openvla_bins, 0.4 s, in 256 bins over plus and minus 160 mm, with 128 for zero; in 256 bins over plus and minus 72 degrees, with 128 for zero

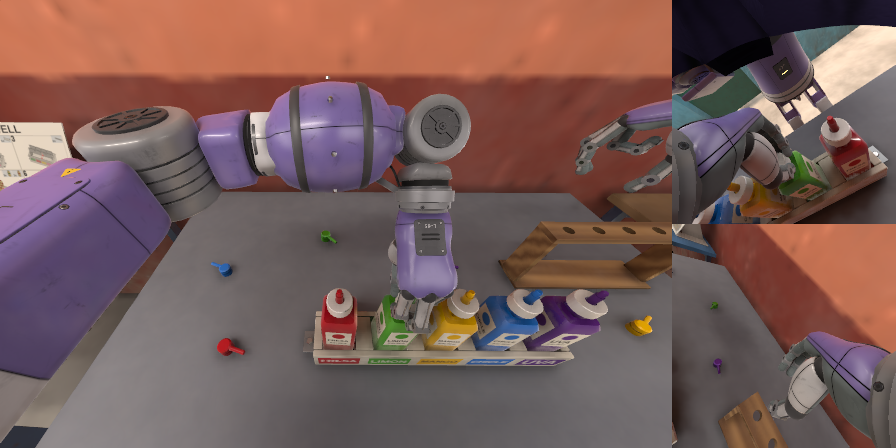R 442 -80 362, 1 71 71, -49 -61 62, 46, tips 15 16 124, 24 77 125, 6 77 125, -10 40 66. L 91 109 323, 0 71 71, -1 -71 71, 15, tips 17 -33 122, 23 -57 122, 6 -70 125, -11 -43 56. Base. Head 0 45. Camera 488, 0 -71 -71

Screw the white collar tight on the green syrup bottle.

128 128 128 128 128 128 122 128 128 128 128 128 128 128 128 128 128 128 128 128 129 128 127 142 142 0 137 128 129 128 130 128 128 128 129 128 128 128 128 128 128 128 128
